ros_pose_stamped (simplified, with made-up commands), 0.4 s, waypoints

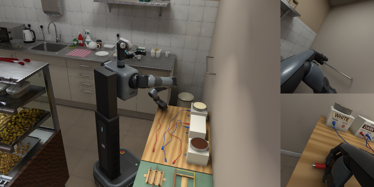R 499 -114 -4, 23 11 -97, 28 -96 -4, 0, tips 17 35 105, 25 53 107, 6 44 70, -13 40 62. L 547 271 443, 30 -93 -22, -89 -19 -43, 96, tips 17 13 122, 29 -106 123, 6 -107 125, -18 -107 121. Base. Camera -1001 -1312 1254, 61 62 -49, 73 -68 3
right_pose: {position: {x: 0.4986, y: -0.1135, z: -0.0036}, orientation: {x: -0.982, y: -0.137, z: -0.122, w: 0.037}}
right_gripper: {position: 0.0000}
right_thumb: {thumb_x: 0.0174, thumb_y: 0.0351, thumb_z: 0.1053}
right_index: {index_x: 0.0245, index_y: 0.0530, index_z: 0.1070}
right_middle: {middle_x: 0.0056, middle_y: 0.0443, middle_z: 0.0698}
right_ring: {ring_x: -0.0132, ring_y: 0.0402, ring_z: 0.0619}
left_pose: {position: {x: 0.5473, y: 0.2705, z: 0.4432}, orientation: {x: 0.514, y: -0.590, z: 0.573, w: 0.243}}
left_gripper: {position: 0.0960}
left_thumb: {thumb_x: 0.0168, thumb_y: 0.0126, thumb_z: 0.1220}
left_index: {index_x: 0.0291, index_y: -0.1060, index_z: 0.1235}
left_middle: {middle_x: 0.0056, middle_y: -0.1069, middle_z: 0.1246}
left_ring: {ring_x: -0.0180, ring_y: -0.1070, ring_z: 0.1210}
base: {forward: 0.0000, left: 0.0000, turn_left: 0.000}

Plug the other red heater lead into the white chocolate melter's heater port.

right_pose: {position: {x: 0.4986, y: -0.1135, z: -0.0016}, orientation: {x: -0.982, y: -0.140, z: -0.122, w: 0.035}}
right_thumb: {thumb_x: 0.0183, thumb_y: 0.0391, thumb_z: 0.1052}
right_index: {index_x: 0.0245, index_y: 0.0490, index_z: 0.1060}
right_middle: {middle_x: 0.0056, middle_y: 0.0443, middle_z: 0.0650}
right_ring: {ring_x: -0.0132, ring_y: 0.0413, ring_z: 0.0572}
left_pose: {position: {x: 0.5484, y: 0.2702, z: 0.4428}, orientation: {x: 0.515, y: -0.590, z: 0.573, w: 0.244}}
base: {forward: -0.0001, left: 0.0000, turn_left: 0.000}
